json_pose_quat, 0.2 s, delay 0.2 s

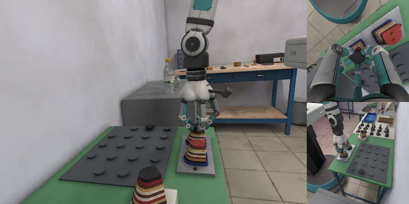R 413 -61 70, 0 0 -100, 100 0 0, 33, tips 0 -26 146, 24 -7 146, 15 19 145, -15 19 146, -24 -7 146. Base. Camera 417 496 303, 23 -94 -26, -97 -21 -9
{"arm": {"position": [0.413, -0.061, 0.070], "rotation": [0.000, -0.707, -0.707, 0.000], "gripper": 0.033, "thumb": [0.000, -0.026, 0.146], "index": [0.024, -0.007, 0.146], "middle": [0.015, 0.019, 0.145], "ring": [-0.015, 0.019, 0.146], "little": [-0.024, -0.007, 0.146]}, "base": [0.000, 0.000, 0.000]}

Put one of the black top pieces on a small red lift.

{"arm": {"position": [0.412, -0.060, 0.068], "rotation": [0.001, -0.708, -0.706, 0.000], "gripper": 0.039, "thumb": [0.000, -0.029, 0.146], "index": [0.026, -0.007, 0.146], "middle": [0.016, 0.021, 0.145], "ring": [-0.016, 0.020, 0.144], "little": [-0.026, -0.008, 0.146]}}
